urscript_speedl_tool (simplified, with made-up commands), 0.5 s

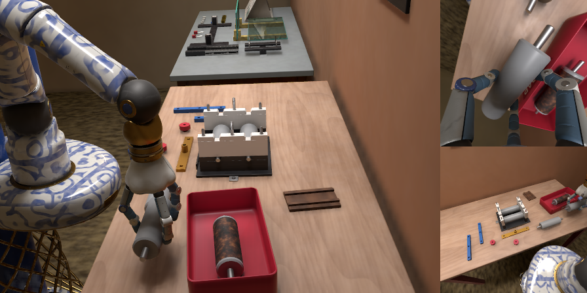R -153 544 776, 1 100 -1, 100 -1 -6, 65, tips 0 -36 149, 35 24 147, -37 22 148. Base. Camera 627, -3 44 90, 100 6 0

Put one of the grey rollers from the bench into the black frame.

speedl(in_tool([0.198, 0.081, -0.112, 0.00, 0.00, 0.00]), a=5)
rq_move(171)
set_thumb([0.000, 0.000, 0.000])
set_index([0.000, 0.000, 0.000])
set_middle([0.000, 0.000, 0.000])
set_base([0.000, 0.000, 0.000])
